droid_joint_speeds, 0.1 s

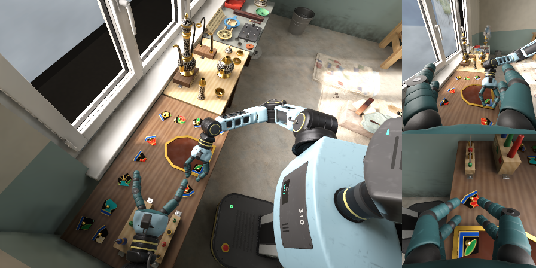R joints 7 47 -26 116 83 -63 36, 404 -104 77, 11 75 -66, 99 -14 0, 29, tips 19 -23 131, 19 22 131, -19 22 131, -19 -23 131. L joints 26 12 -7 109 -88 78 -140, 475 20 339, 10 -99 -7, -99 -9 -8, 112, tips 19 66 131, 19 -66 131, -19 -66 131, -19 66 131. Torso joints 613. Base. Camera 362 142 869, 7 -49 -87, -97 -23 6

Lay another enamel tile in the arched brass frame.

[-0.04, -0.39, -0.24, -0.07, -0.65, 0.36, 0.48, 0.74, 0.000, 0.000, 0.000, 0.000, 0.000, 0.000, 0.000, 0.000, 0.000, 0.000, 0.000, 0.000, 0.00, 0.00, 0.00, 0.01, 0.00, 0.00, 0.00, 0.00, 0.000, 0.000, 0.000, 0.000, 0.000, 0.000, 0.000, 0.000, 0.000, 0.000, 0.000, 0.000, 0.000, 0.000, 0.000, 0.00]
